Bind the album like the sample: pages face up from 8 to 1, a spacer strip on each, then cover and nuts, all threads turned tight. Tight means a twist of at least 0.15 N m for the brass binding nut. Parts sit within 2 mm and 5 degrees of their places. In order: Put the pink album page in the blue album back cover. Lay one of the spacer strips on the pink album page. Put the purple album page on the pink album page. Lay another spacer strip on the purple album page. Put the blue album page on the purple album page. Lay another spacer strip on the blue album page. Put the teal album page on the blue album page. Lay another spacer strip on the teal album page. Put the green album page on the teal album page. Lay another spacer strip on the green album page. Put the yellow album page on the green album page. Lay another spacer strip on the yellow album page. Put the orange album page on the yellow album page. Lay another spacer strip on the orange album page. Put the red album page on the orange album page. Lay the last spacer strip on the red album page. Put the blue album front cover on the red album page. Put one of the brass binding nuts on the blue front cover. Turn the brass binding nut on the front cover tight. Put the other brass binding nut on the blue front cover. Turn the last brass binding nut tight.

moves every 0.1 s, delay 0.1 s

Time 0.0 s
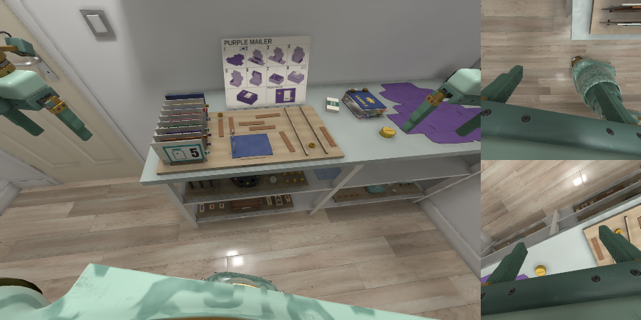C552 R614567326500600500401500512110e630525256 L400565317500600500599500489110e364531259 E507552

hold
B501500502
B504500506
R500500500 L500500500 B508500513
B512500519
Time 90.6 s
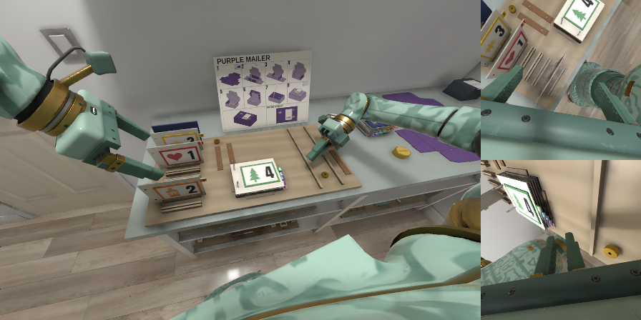C551 R563609339445571456572567519016e621546298 L454564305540588525552500415110e378517245 E479551

R551507511519506468500
R549507511520507470500
R547507510519507472500
R539506509516506477500
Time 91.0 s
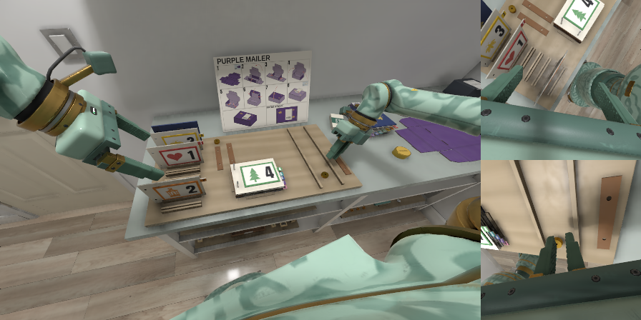C551 R584612344480597484594523524016e627541288 L454564305540588525552500415110e378517245 E479551

R527504506512505484500
R515502503507503491500
R506501501503501496500
hold
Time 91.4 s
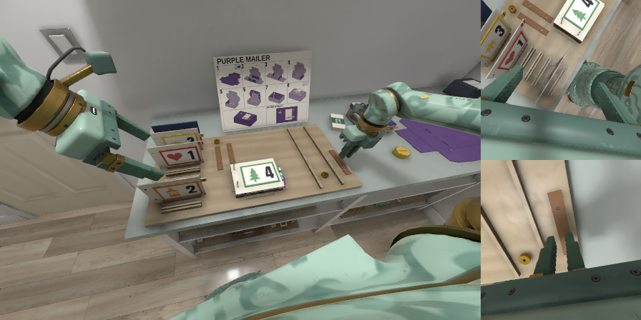C551 R594614346500600500598500520016e628539285 L454564305540588525552500415110e378517245 E479551

hold
hold
R500503500500500500520
R500508501
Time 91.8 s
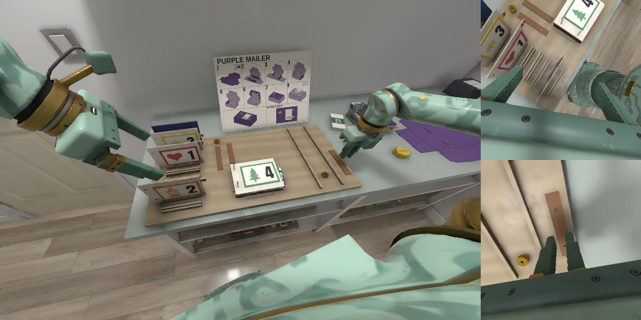C551 R594615347500600500598500520032e628539286 L454564305540588525552500415110e378517245 E479551

R500513501
R500516502
R500515501
R500512500
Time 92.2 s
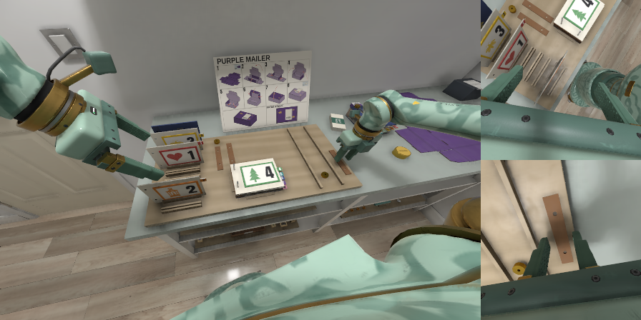C551 R594621347500600500598500520036e627541287 L454564305540588525552500415110e378517245 E479551

R500508500
R500505500
hold
hold
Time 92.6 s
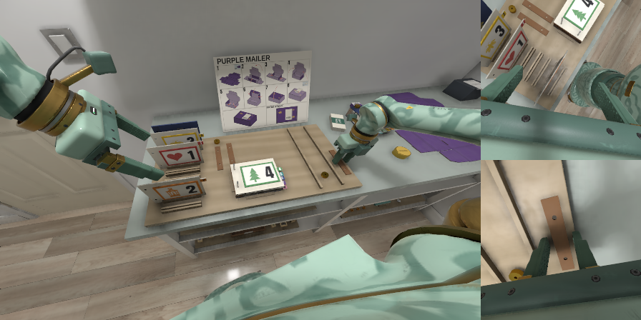C551 R594623347500600500598500520036e627541288 L454564305540588525552500415110e378517245 E479551

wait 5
R500500500
hold
R500501500
R500502500
R500500500
hold
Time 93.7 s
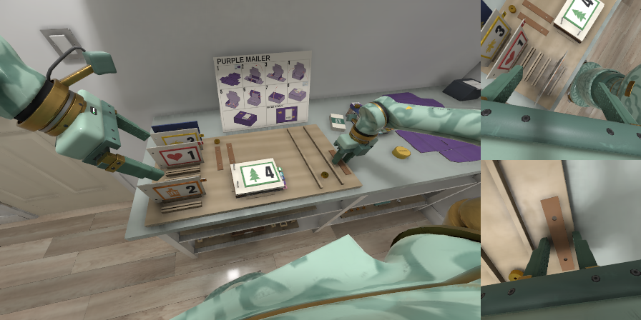C551 R594623348500600500598500520036e627542288 L454564305540588525552500415110e378517245 E479551

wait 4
R500500499500500500465
hold
hold
hold
R500500500
